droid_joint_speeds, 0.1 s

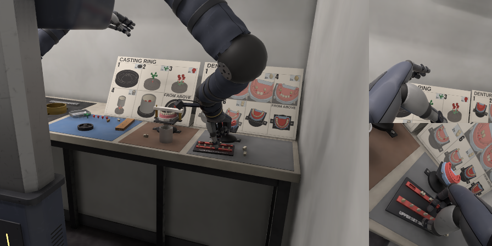R joints -24 46 -17 106 -3 -43 46, 356 -378 28, -1 -19 -98, 100 -4 0, 7, tips 15 31 125, 15 62 125, 6 43 74, -10 40 66, -21 39 60. L joints 16 13 -21 122 16 -56 60, 561 36 395, 39 -74 -55, -92 -26 -29, 96, tips 15 12 123, 21 -106 124, 4 -106 125, -13 -107 122, -28 -104 102. Torso joints 929. Base. Camera -594 -497 410, 92 23 -31, 25 -97 3

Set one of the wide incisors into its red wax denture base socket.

[0.02, -0.03, -0.02, -0.06, -0.02, 0.04, -0.01, 0.92, 0.000, 0.000, 0.000, 0.000, 0.000, 0.000, 0.000, 0.000, 0.000, 0.000, 0.000, 0.000, 0.000, 0.000, 0.000, 0.00, 0.00, 0.00, -0.01, 0.00, 0.00, 0.00, 0.00, 0.000, 0.000, 0.000, 0.000, 0.000, 0.000, 0.000, 0.000, 0.000, 0.000, 0.000, 0.000, 0.000, 0.000, 0.000, 0.000, 0.000, 0.000, 0.00]
